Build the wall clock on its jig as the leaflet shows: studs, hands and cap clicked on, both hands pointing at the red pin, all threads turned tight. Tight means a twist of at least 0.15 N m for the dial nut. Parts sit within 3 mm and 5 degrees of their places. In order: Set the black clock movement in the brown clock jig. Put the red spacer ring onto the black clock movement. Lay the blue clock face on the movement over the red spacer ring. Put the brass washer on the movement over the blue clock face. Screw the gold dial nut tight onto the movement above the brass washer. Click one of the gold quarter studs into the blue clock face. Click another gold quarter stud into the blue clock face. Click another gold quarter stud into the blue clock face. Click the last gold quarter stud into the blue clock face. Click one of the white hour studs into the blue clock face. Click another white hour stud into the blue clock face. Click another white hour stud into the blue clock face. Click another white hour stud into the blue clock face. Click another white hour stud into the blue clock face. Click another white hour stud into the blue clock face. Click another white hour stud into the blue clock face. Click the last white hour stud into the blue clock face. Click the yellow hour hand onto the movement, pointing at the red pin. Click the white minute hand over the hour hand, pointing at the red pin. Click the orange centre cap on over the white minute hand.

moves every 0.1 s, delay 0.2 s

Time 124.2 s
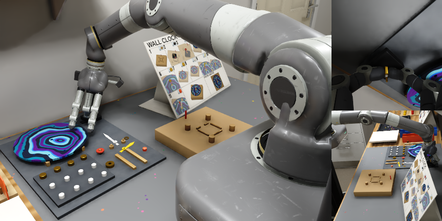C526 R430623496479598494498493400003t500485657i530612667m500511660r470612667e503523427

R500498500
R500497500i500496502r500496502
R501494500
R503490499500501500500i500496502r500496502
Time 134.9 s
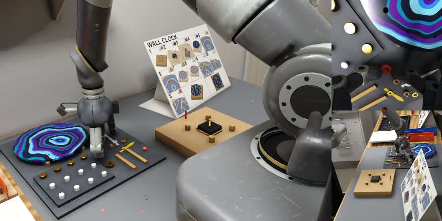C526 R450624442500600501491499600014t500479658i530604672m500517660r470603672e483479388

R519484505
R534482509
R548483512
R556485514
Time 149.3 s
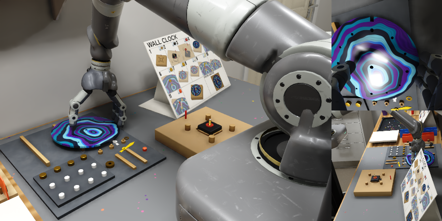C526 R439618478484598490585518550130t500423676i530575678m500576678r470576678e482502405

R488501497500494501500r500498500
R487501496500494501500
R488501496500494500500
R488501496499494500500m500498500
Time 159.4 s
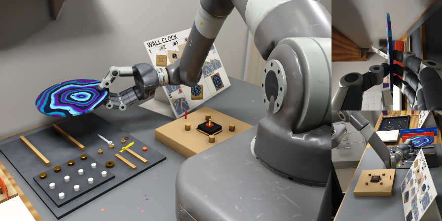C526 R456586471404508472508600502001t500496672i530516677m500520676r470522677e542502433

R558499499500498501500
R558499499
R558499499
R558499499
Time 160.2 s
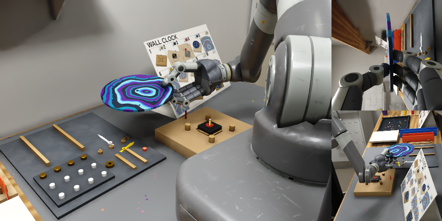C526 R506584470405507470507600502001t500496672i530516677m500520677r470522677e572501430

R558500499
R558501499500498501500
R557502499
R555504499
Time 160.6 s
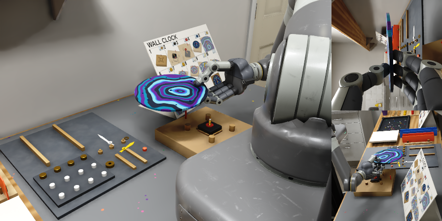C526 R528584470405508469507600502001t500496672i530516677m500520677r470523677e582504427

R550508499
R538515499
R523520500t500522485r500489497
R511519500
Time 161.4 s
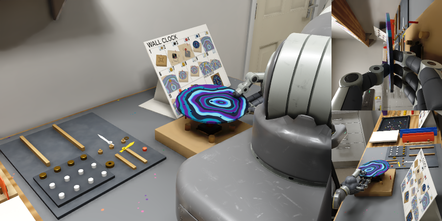C526 R555593469406508467507600503001t500496671i530516677m500520677r470523677e600520423

hold
hold
hold
R499502500500499497500
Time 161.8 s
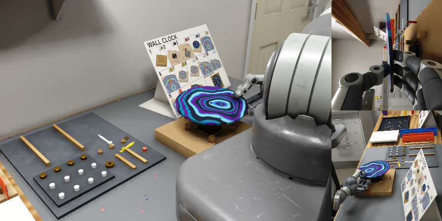C526 R555594469406507467507600502001t500496671i530516677m500520677r470523677e600522423

R498506500499499492500
R497509500498499489500
R497511500497499488500t500523484i500486495
R498512500498499492500
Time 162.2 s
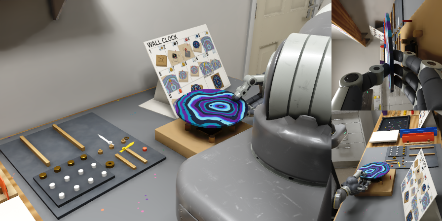C526 R555596469407514466515599501001t500496671i530516677m500520677r470523677e598520424

R499513499499499496500
R500515500502500495500
R500515500504500491500
R499511499505500487500
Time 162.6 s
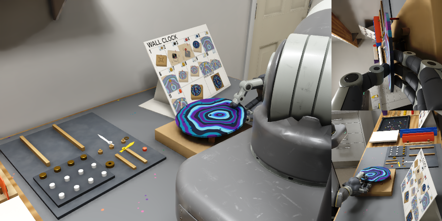C526 R554604469410525464527596500000t500497671i530516677m500520677r470523677e592518427

R500506500506500484500
R500504500506500486500
R500503500504500489500
R501502500502500493500
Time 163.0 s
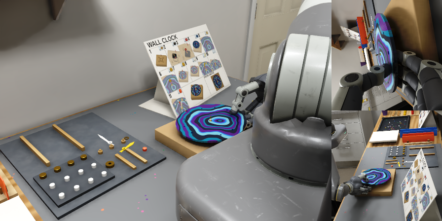C526 R554608469417546467546589508000t500498670i530517678m500521677r470524678e585507427

R501501500503500496500t500516490i500488496m500495499r500490498
R500499501507498497500t500505497i500496498m500498499r500496499
R500497502510496496500t500499500i500501500m500501500r500501500
R502499503510496492500t500498501i500501500m500502500r500502500
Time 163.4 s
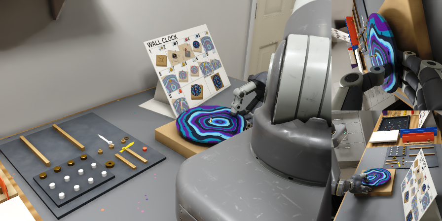C526 R554609469421554469552584514000t500498670i530518678m500522678r470524678e582501426

R505503502507498489500t500497500i500502499m500503499r500503499
R507504503505500489500t500496500i500502499m500504500r500504500
R508504503504500490500t500485503i500502499m500505500r500503500
R510503503503500493500t500480504i500501499m500503500r500499500
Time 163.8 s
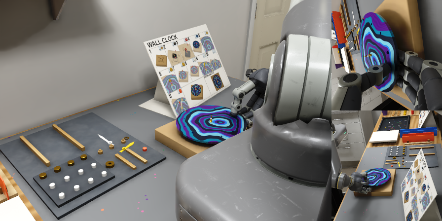C526 R555609470430565473561576524007t500495671i530522679m500525677r470526678e578495425

R510501504502500495500t500483504i500501499m500499500
R511499505502500495500t500491502m500496500
R510496504502500493500t500497501i500499500m500495500r500499500
R504489501505500487500t500499501r500497500
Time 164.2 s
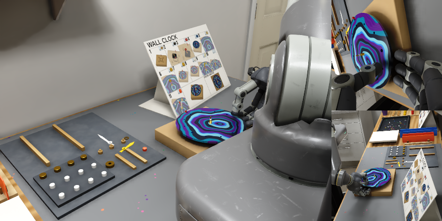C526 R560611472436573475568568527027t500477674i530524678m500527678r470526678e575491424

R497482499508500480500r500496500
R491475497510500474500
R489474495511500472500
R490478496509500476500
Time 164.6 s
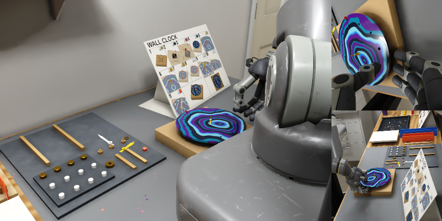C526 R561605473455588483582548532024t500475675i530523678m500523678r470523678e567480420

R492484497507500481500
R495489498504499487500
R496493499502499492500
R498496499501500495500
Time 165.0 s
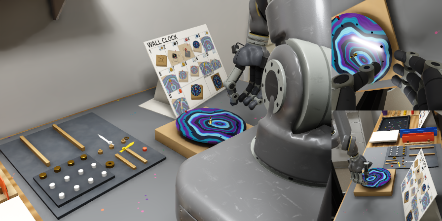C526 R558597471487599496592514536024t500475676i530523678m500523678r470522678e544461405

R499499500501500497500
hold
hold
hold
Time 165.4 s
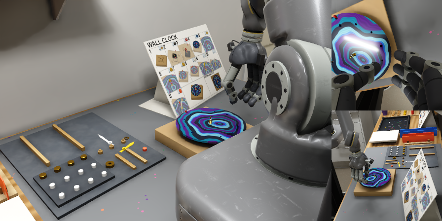C526 R558596471492600497593509536024t500475676i530523678m500523678r470522678e541460404

Rt500497502i500505502m500503502r500506502
Rt500481506i500526506m500519506r500523505
Rt500456507i500561502m500543506r500558503
Rt500440500i500584484m500555500r500579488
Rt500450494m500548494r500568480
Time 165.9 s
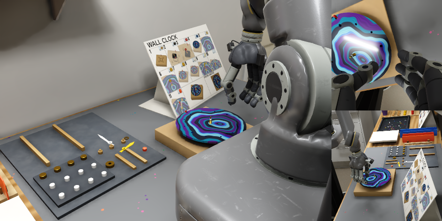C526 R558596471492600497593509536046t500466680i530539683m500535682r470537682e541460404

hold
Rt500486495i500516489m500512496r500516490
Ri500512491r500513490
Ri500510492
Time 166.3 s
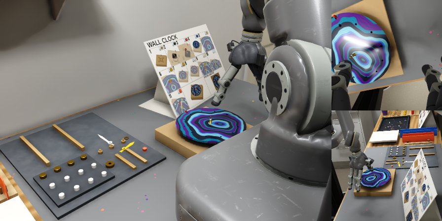C526 R558596471492600497593509536152t500412678i530613666m500589679r470614666e541460404

R498500499500499500500t500507500m500492500
R495501498500497500500t500512500m500488500
R493501498500495500500m500489499
R491501498500495500500t500508499m500490499
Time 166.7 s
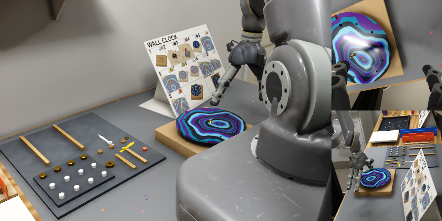C526 R557596471492600497592509537149t500412677i530624657m500585679r470624658e541460404

R488503497500493500500t500507499m500489500
R483504496500489499500t500507499m500488500
R478505496500486499500t500507499m500488500
R476505495500485500500t500507500m500488500
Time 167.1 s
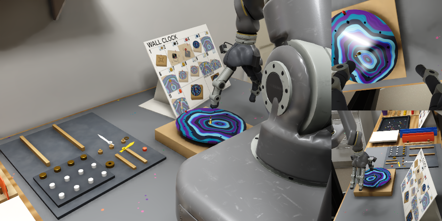C526 R552597470493600496588508547124t500423676i530625657m500570678r470624658e540460403

R475506494500484500500t500508500m500488500
R472506494501482500500t500508500m500488500
R469507494501480499500t500509500m500488498
R469507495501480499500t500509500m500488493
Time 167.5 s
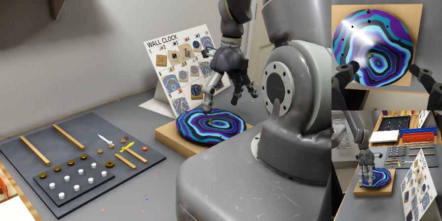C526 R542599468494600495574508566101t500431676i530625657m500555678r470624658e537460403

R469507495500479500500t500510500m500488487
R469507495500479500500t500510500m500487485
R469508495501479500500t500510500m500489490
R469508495501479500500t500509498m500490495
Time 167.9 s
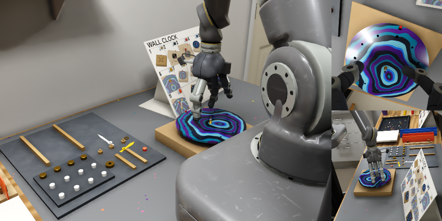C526 R528603465497600494550506587074t500442676i530625657m500538668r470624658e532460403

R470508495501479500500t500512491m500491499
R469508496501479500500t500512486m500488499
R470507497501478500500t500512484m500494499
R471507497501478500500t500511489m500494499
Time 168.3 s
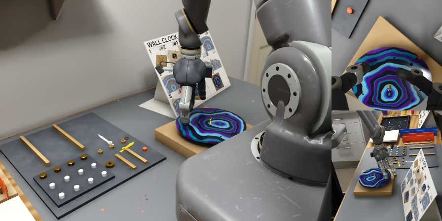C526 R513607463499600495515505599043t500458669i530625657m500524661r470624658e526463403

R472508497501479500500t500508495m500497500
R471508497501479500500t500506499
R471508498501478500500t500505500
R473508498501478500500t500506501
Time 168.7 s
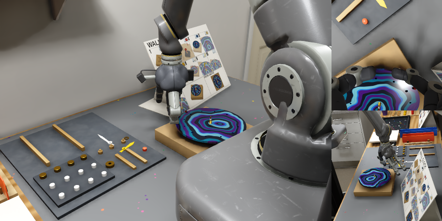C526 R500610462501600497482504598026t500469657i530625657m500519660r470624658e522465405

R473508499501479501500t500507500
R473507499501479501500t500506500
R474507499500479501500t500505500
R474507500500479501500t500500499m500498500
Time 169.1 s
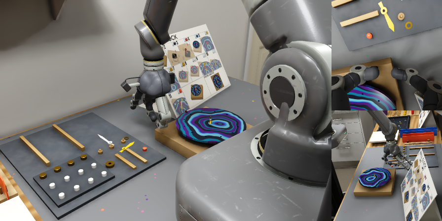C526 R488614462501600498450502587019t500476658i530625657m500518660r470624658e518469407

R477508500501480500500t500502498i500497503m500494497r500499501
R478507501501481501500t500501499i500500501m500498499r500501499
R480506500501483501500t500504499i500496503m500496498r500499501
R484505501501486501500t500502501i500501499m500503501r500501499
